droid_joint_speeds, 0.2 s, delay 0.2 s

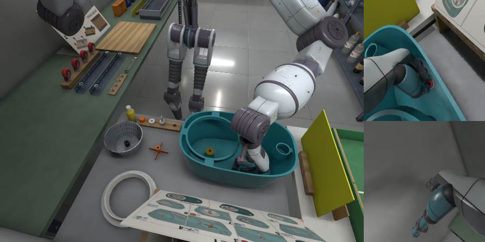R joints 75 14 -27 119 10 -102 99, 726 -32 779, 68 60 -43, 70 -71 11, 119, tips 21 -14 152, 30 130 154, 6 130 155. L joints 41 54 -44 91 47 -91 125, 611 456 66, 5 -37 -93, 14 -92 37, 15, tips 22 -40 153, 34 -76 155, 9 -76 154. Torso joints 551. Camera 973 385 749, -57 -26 -78, -38 92 -2

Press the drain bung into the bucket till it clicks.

[0.00, 0.00, 0.00, 0.00, 0.00, 0.00, 0.00, 0.00, 0.000, 0.000, 0.000, 0.000, 0.000, 0.000, 0.000, 0.000, 0.000, 0.00, 0.00, 0.00, -0.01, 0.00, 0.00, -0.01, 0.87, 0.000, 0.000, 0.000, 0.000, 0.000, 0.000, 0.000, 0.000, 0.000, 0.000]
